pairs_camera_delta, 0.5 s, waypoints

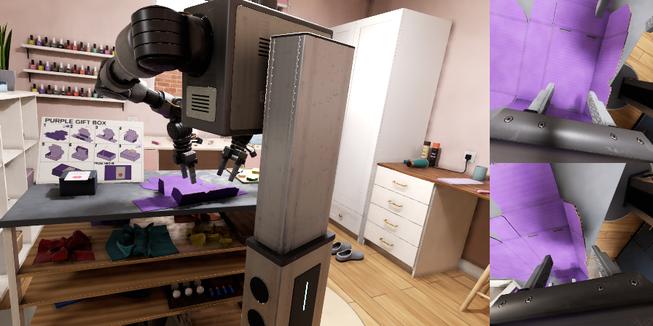R -82 54 1220, -39 92 -2, 63 25 -74, 74. L -226 60 1176, 9 91 40, 62 26 -74, 62. Base. Camera 1238, 9 -97 -23

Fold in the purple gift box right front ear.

R: position x=+79 y=+35 z=-28 rotation rx=+9.3 ry=+5.0 rz=-7.2 grip=-12 | L: position x=+13 y=+5 z=-1 rotation rx=+0.5 ry=+1.6 rz=-3.2 | base forward=+0 left=+0 turn_left=+0.0
